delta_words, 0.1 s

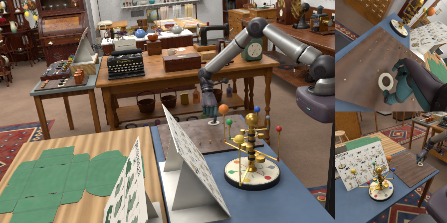R 172 697 1630, 0 100 0, 4 0 -100, 41, tips 15 8 117, 15 85 118, 6 44 74, -10 40 66, -21 39 60. Base. Camera 736, -3 36 93, 100 9 0

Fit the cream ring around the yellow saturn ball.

R down 20 away 1 tipaway 0 open 1t499500500i500500500m500500500r500500500l500500500 B500500500
